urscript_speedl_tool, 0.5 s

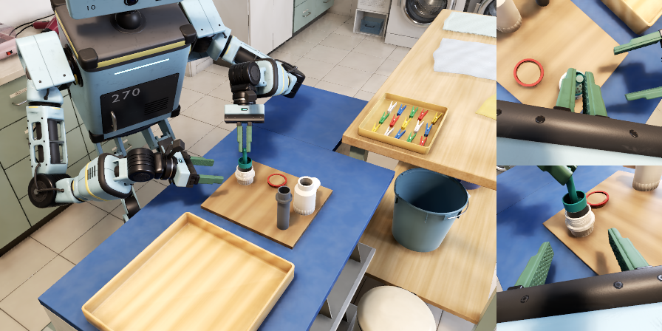R -113 752 933, 86 38 34, 37 -1 -93, 75. L -25 701 970, -2 77 -64, -100 1 3, 11. Base. Camera 829, -1 62 79, 100 2 0

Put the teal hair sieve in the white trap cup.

speedl(in_tool([0.000, 0.000, 0.000, 0.00, 0.00, 0.00]), a=5) # right
rq_move(81) # right
speedl(in_tool([-0.037, 0.002, 0.047, 0.01, -0.01, 0.01]), a=5) # left
rq_move(237) # left
set_base([0.000, 0.000, 0.000])
